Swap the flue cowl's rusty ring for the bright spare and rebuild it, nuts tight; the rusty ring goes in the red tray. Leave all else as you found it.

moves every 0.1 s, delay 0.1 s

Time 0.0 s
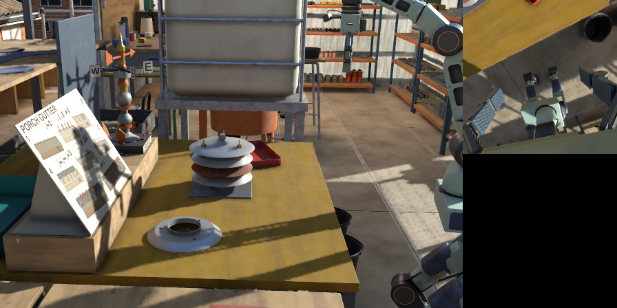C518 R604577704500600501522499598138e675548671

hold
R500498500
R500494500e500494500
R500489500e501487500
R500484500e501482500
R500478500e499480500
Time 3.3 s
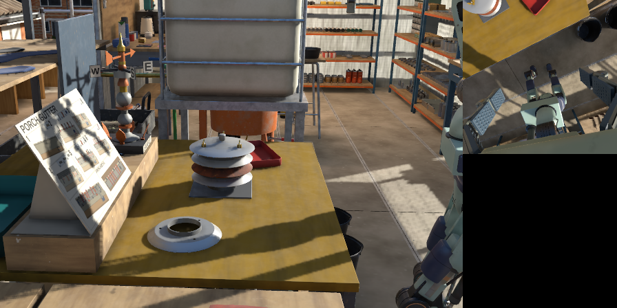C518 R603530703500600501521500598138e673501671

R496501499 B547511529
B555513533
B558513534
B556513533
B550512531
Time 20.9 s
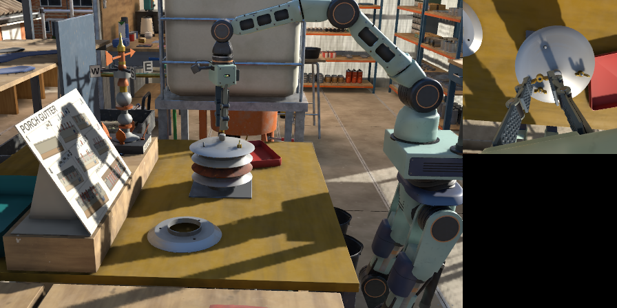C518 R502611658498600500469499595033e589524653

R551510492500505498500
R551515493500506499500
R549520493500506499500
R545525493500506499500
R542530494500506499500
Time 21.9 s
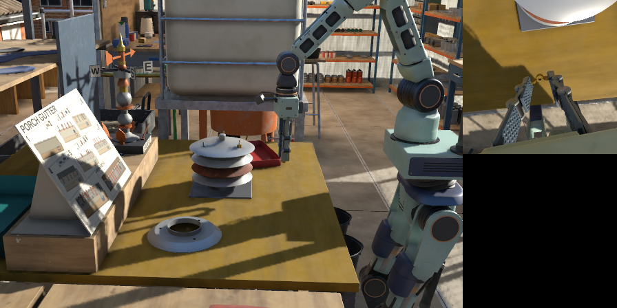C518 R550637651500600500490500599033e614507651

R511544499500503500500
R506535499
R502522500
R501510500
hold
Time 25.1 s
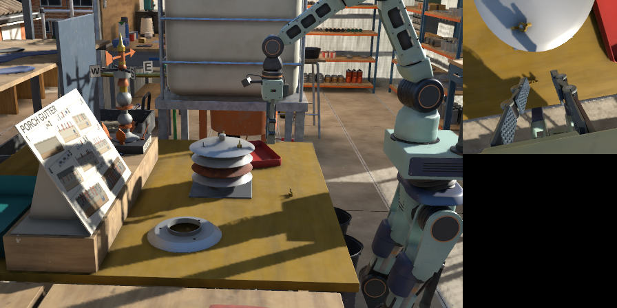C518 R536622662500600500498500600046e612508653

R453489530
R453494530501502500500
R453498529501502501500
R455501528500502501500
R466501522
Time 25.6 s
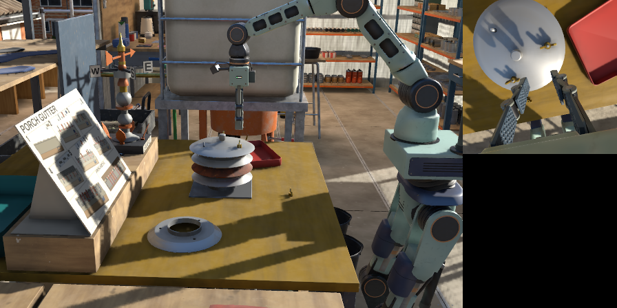C518 R511616678501600501502499600046e592521658

R478501514
R489500506
hold
hold
hold
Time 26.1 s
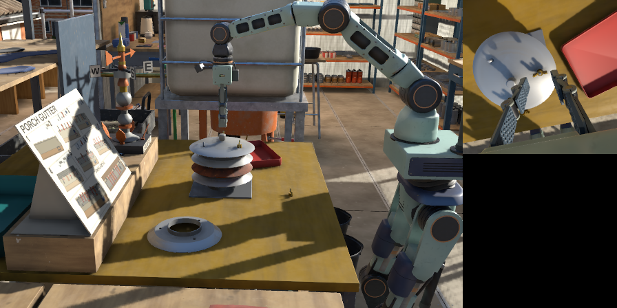C518 R500616684501600500503500600046e583530663

hold
R500508500500500500497
R501516500
R501520500
R500518500
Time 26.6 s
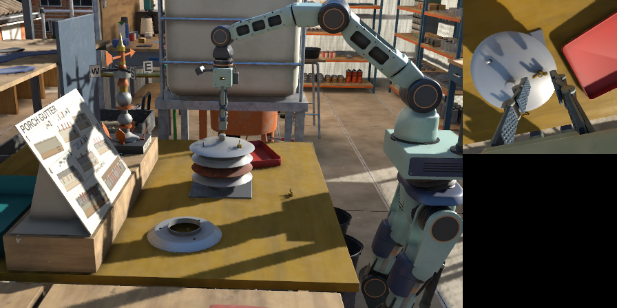C518 R500619684500600501503499600043e583531663

R500513500
R500507500
hold
hold
R500500501500500501479
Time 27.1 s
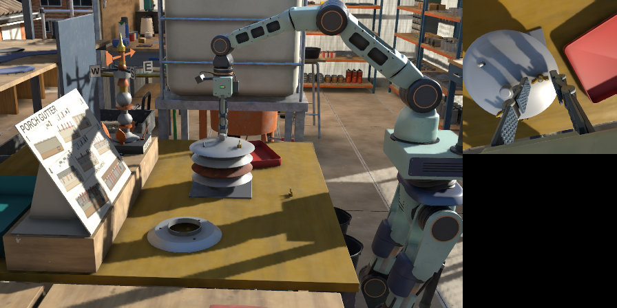C518 R500625684500600500503499600043e582532663

hold
hold
hold
R500500500
hold
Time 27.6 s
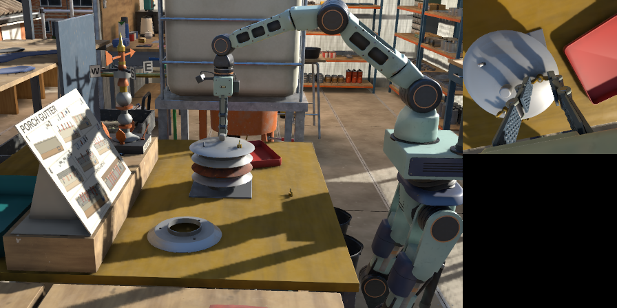C518 R500625684499600500503500600033e582531663

R500500500500497500500
R500500500501480500500
R500500500501463500500
R500500500500455500500
R500500500500457500510
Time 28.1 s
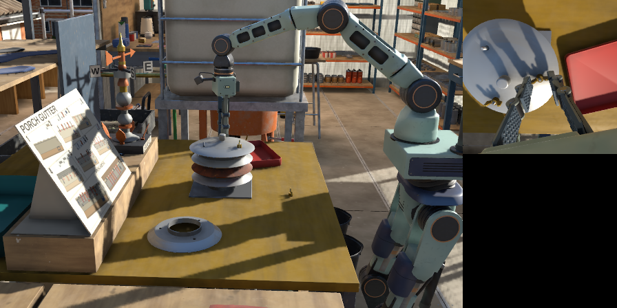C518 R500625684499600501467499594033e583531665

R500500500500473500508
R500500500500490500500
hold
R499500499
R494500496
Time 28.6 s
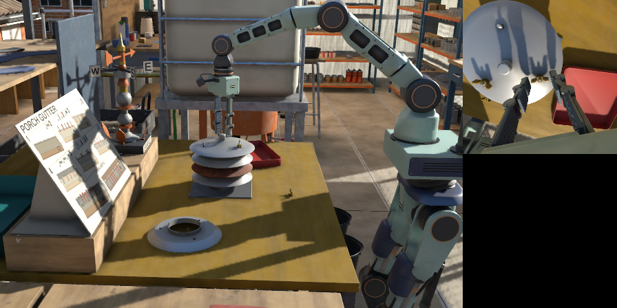C518 R500625684500600501438499578041e583531667

R489501492
R488501490
R491500492
R495500496
hold
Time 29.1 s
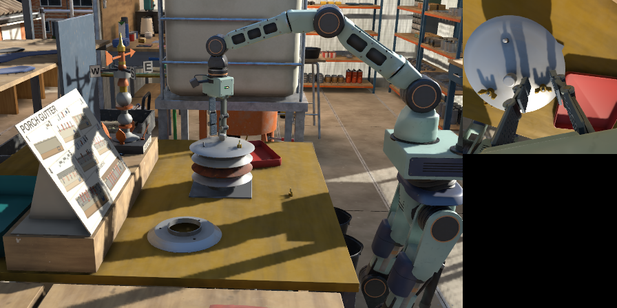C518 R495625680500600501438499578041e580535666

hold
R501500501500500500460
hold
hold
hold
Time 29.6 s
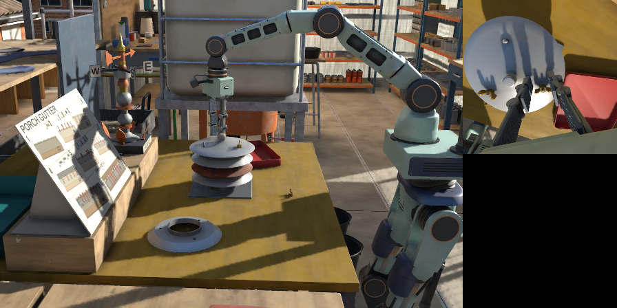C518 R495626681500600501438499578026e580535666

hold
hold
hold
hold
R508500494
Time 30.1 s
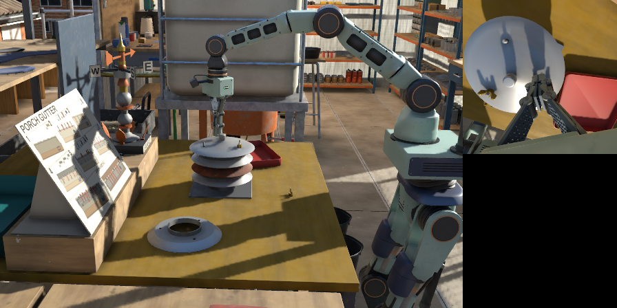C518 R495625681500600501438499578000e580535666

R518500489500501500500
R524499495
R523499506500501500500
R518500517
R511499524
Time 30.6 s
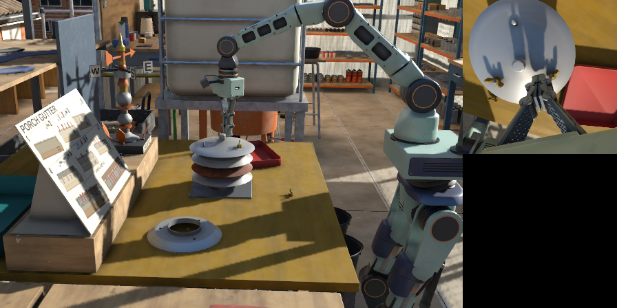C518 R505625680499600501439499579000e586527665

R499500526500501499500
R489500523
R479500517501501500500
R475500506500501500500
R476501493
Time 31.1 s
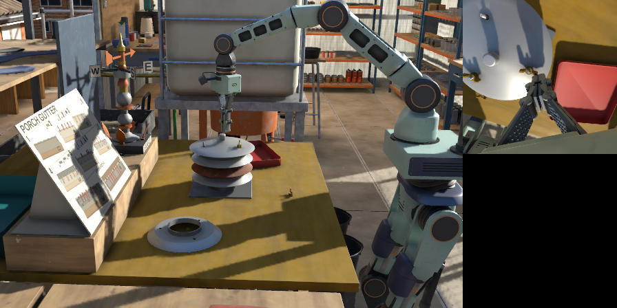C518 R501625691500600501440500580000e584531670

R479501484500501501500
R488500476
R499500474500501500500
R511499476500501500500
R519500481
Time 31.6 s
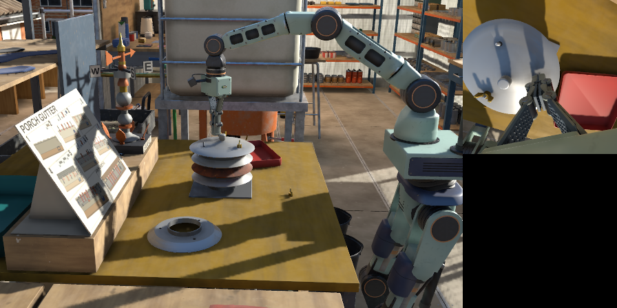C518 R494625681500600501441499581000e579537667

R525499493500501500500
R525499504e517480496
R521500515
R514500522500501500500
R502500526
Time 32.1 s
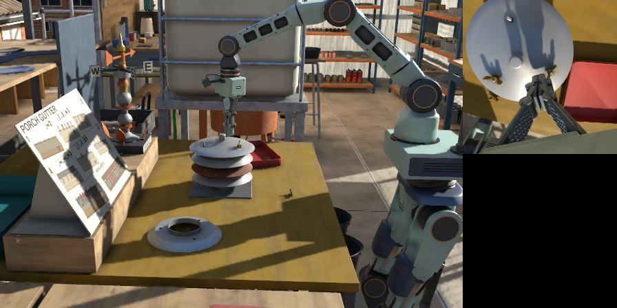C518 R506625682499600501442499582000e587526664

R492500525500501499500
R482500519500501499500
R475500510500501500500
R475500496
R478500486501501500500
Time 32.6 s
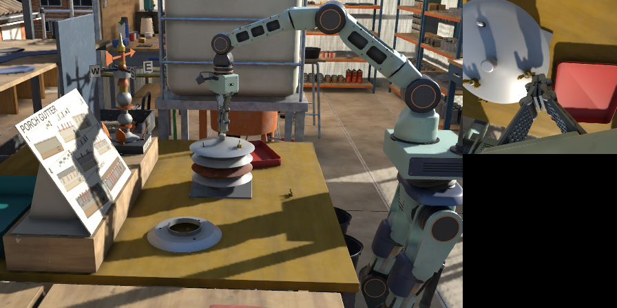C518 R499625691500600500444500583000e582532670

R485500478
R495501475500501501500
R508500476
R517499479499501500500
R523499489500501500500
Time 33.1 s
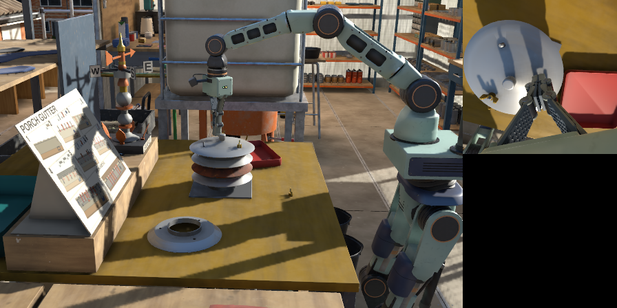C518 R496625680500600501445499583000e580535665

R525500501500501500500
R523500513
R517500521500501499500
R505499525
R495500525500501500500
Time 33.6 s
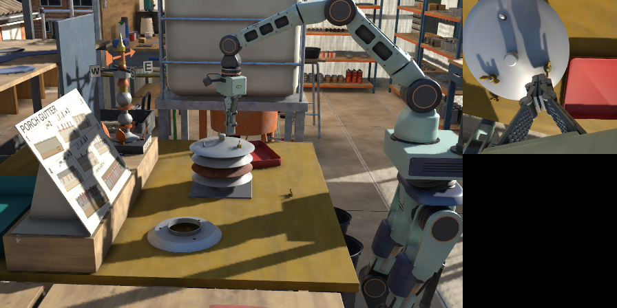C518 R507625684500600501446499584000e588526665

R484500521
R477500514500501500500
R474500500500501500500
R476500489
R482500480501501501500
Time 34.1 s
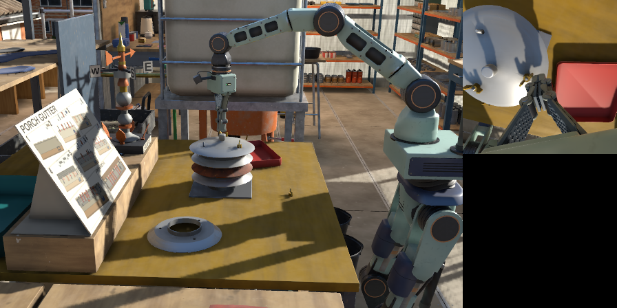C518 R497625690500600500448500585000e581534670

R493501475
R504500474500501500500
R514499478
R522500487
R526499497500501500500
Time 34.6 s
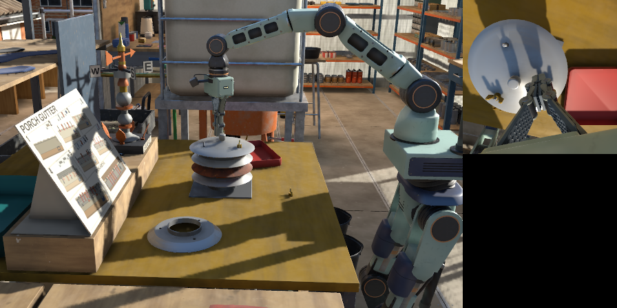C518 R497625678500600501449499586000e581534664

R524499509
R519499518500501500500
R508500524500501500500
R497500526
R487500522500501499500
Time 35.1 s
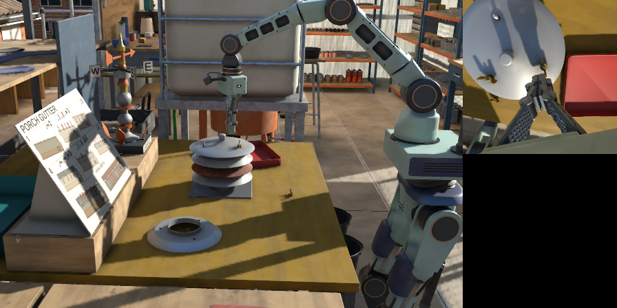C518 R506624685499600501450499587000e588525666

R479500517
R475501504500501500500
R475500493
R480500483500501501500
R489500476
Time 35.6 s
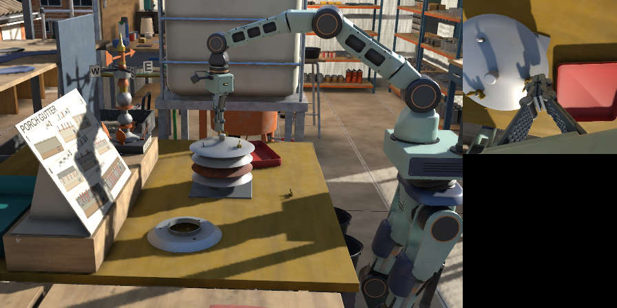C518 R495624689500600501451499587000e580536669

R502500475500501500500
R511500477
R514500485e511484488
R512498493
R506493499
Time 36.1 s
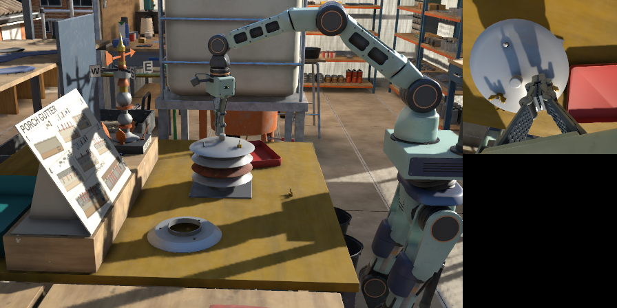C518 R498624678500600501452499588000e581533663

R501487501500500500526
R501489507
R503495513500500500540
R503498515500500500537
R503500512
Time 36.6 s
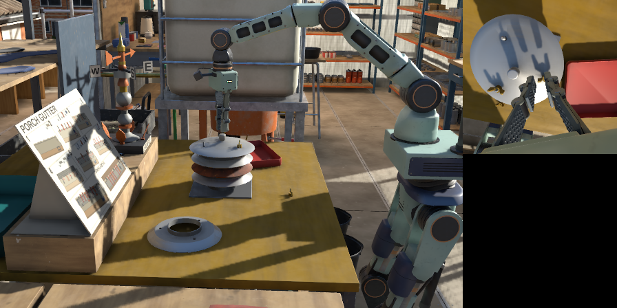C518 R500620682500600501452499588026e584530664

R501500506
R500500502
hold
hold
R500504500500505500500
R500508500500510500500
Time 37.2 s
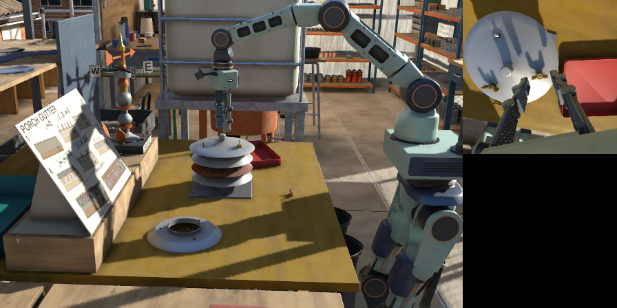C518 R500620684500600501452499588044e584530665

R501510500500511500500
R501509500500510500500
R500505500500506500500
hold
hold
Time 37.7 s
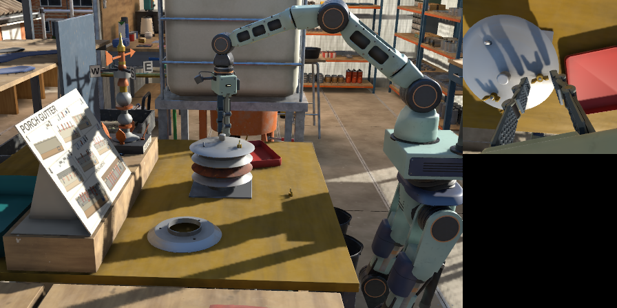C518 R500624684500600501468499595044e583531665

R501500500500500500478
hold
hold
hold
hold
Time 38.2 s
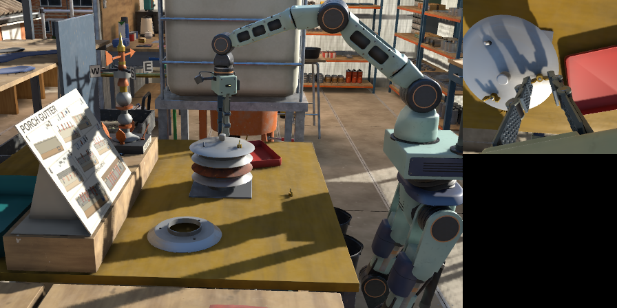C518 R500624684500600501468499595033e583531664

hold
hold
R500497500
R500495500
hold
hold
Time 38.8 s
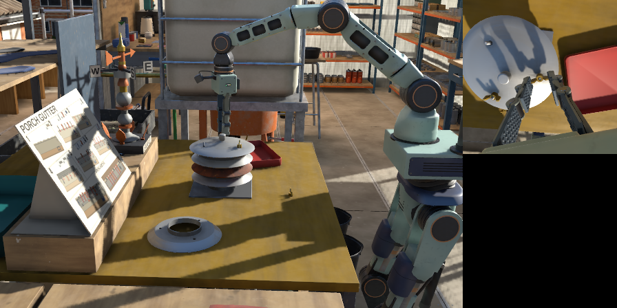C518 R500623684500600501468499595033e583531664

hold
R500491500
R501483500
R509478500500501500500
R519480499500502500500
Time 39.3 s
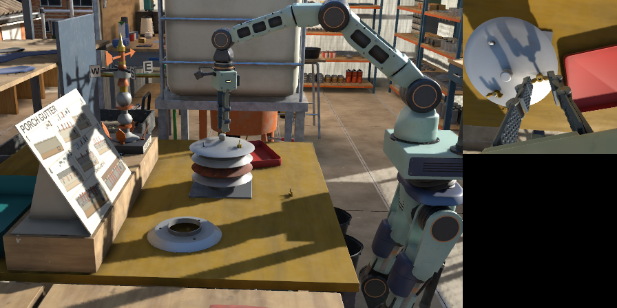C518 R500619684500600501468499595033e584529665

R535486496500505500500
R548496495500509499500
R554507495500512499500
R553515495500514499500
R550522495500514499500
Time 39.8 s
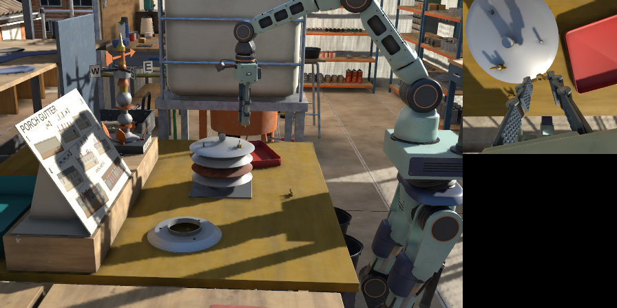C518 R520615683499600501480499598033e601514662

R548528496500514499500
R544533497500514499500
R541538496500514499500
R537542497500514499500
R531544498500513500500
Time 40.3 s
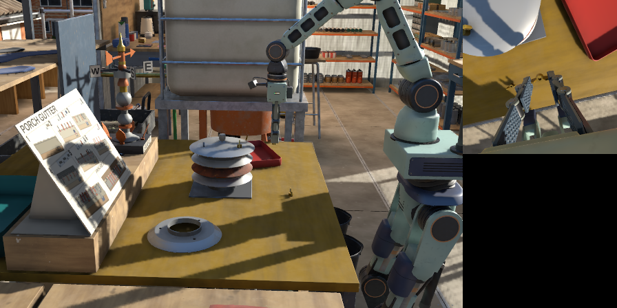C518 R545631681499600501507499600033e612507660

R524547498500511500500
R518546498500508500500
R510537499500505500500
R503524500
R500512500
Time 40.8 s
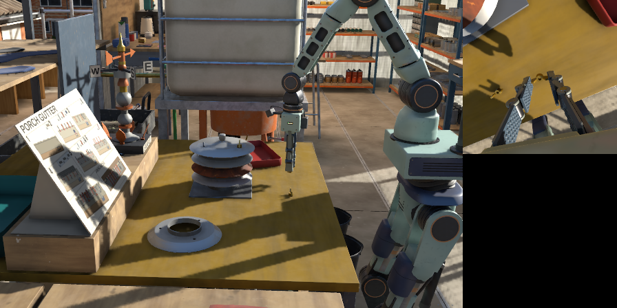C518 R557655680500600501525499597033e603512660

hold
hold
hold
R500504500
R500508500
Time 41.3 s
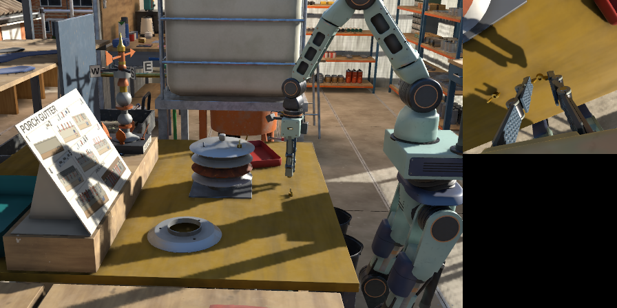C518 R557658680499600501525499597033e601514661

R500510500
R500509500
R500507500
R500506500
hold
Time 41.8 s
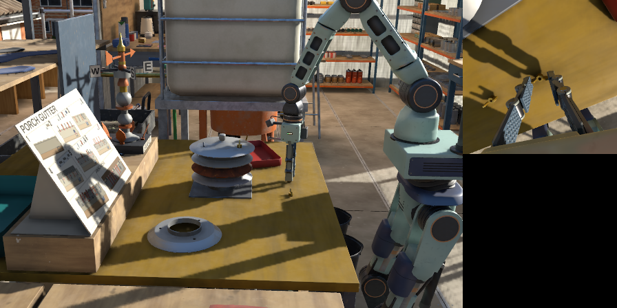C518 R557662680500600501525499597033e598516662

R500502500499500500513
hold
hold
hold
R500498500
